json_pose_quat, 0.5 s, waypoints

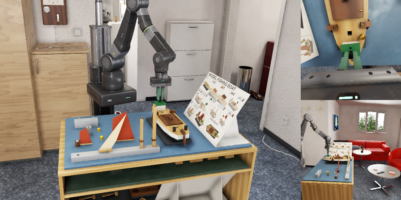R 503 102 158, -1 0 -100, -19 -98 0, 11. Base. Camera 1787 -701 713, -81 47 -35, 49 87 3
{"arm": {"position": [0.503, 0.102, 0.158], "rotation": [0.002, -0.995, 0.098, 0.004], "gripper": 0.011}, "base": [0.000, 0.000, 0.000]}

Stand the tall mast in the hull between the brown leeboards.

{"arm": {"position": [0.503, 0.102, 0.165], "rotation": [0.000, -0.995, 0.098, 0.001], "gripper": 0.022}}
